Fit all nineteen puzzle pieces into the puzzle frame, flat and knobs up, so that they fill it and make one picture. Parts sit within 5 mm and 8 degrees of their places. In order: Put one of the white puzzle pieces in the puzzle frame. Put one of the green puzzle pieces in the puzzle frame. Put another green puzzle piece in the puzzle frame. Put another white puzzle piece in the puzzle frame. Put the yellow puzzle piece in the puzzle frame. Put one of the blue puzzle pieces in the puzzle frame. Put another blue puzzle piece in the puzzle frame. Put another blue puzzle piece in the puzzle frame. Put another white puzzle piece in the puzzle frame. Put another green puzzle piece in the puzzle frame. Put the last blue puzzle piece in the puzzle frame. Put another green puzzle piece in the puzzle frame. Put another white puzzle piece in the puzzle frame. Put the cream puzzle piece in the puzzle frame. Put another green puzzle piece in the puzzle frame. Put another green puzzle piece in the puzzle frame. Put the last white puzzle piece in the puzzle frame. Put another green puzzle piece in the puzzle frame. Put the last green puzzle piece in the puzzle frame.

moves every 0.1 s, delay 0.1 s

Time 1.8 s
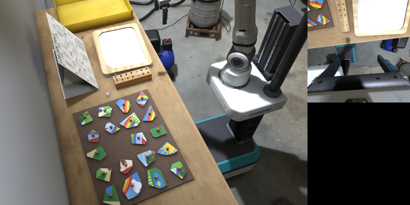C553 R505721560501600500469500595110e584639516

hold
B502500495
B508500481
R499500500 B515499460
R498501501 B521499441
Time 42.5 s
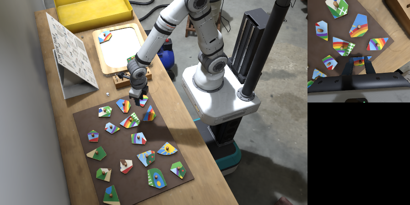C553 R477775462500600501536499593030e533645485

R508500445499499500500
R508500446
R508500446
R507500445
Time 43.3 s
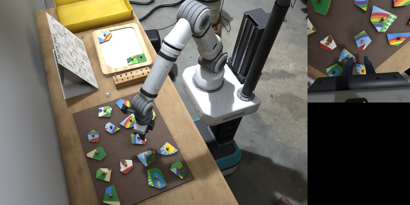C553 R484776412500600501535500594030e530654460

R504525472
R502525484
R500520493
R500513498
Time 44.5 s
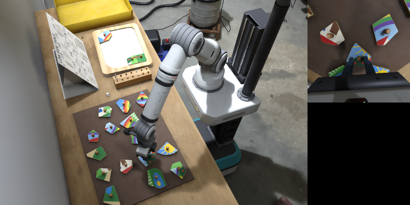C553 R486793401501600500535500594030e524664448

R500502500
hold
hold
hold
R500500500500500500470
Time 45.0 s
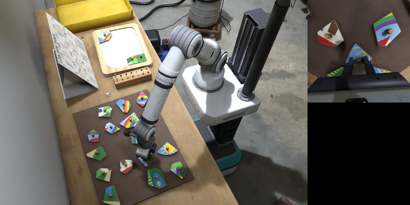C553 R486795401501600500535500594030e523664447

hold
hold
hold
hold
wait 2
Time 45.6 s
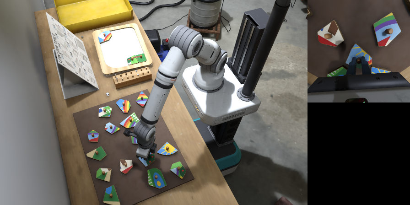C553 R486795401501600500535500594012e523665447

hold
R500498500
R500492500
R500483501
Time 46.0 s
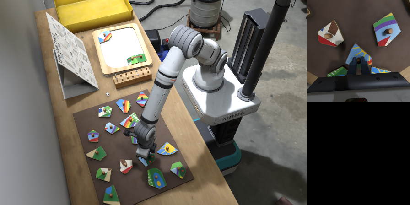C553 R486794401501600500535500594011e524664448

R500473503500498500500
R499466506500495500500
R497461515500493500500
R494460525500491500500
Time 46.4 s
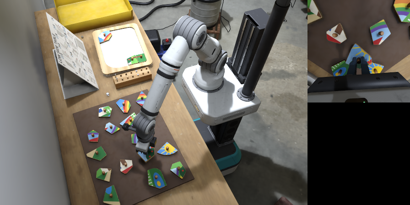C553 R485782403500600500530500595011e527659453

R490470538500490500500
R488482547500490500500
R486492551501490500500
R486498553501489500500
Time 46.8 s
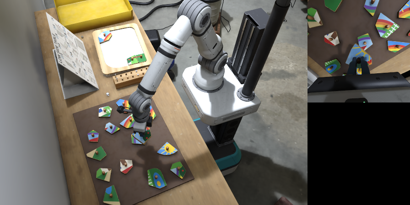C553 R480770423501600499514501599011e532649469

R486501553501489500500
R486501554501490500500
R486501554500490501500
R486500553500490501500
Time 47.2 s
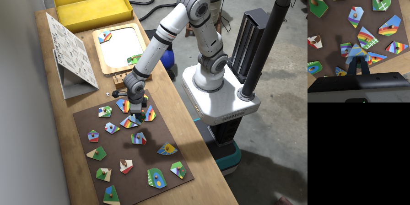C553 R474771447501600499498501600011e531646480

R486500553501490500500
R486500554501490500500
R486501554501490500500
R486501554501490501500
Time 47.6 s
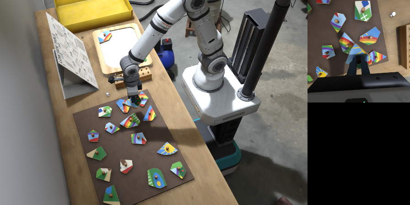C553 R469771470501600499482501598011e530645489

R485500553501489501500
R485500553501489500500
R485500554501490500500
R485501554501490500500
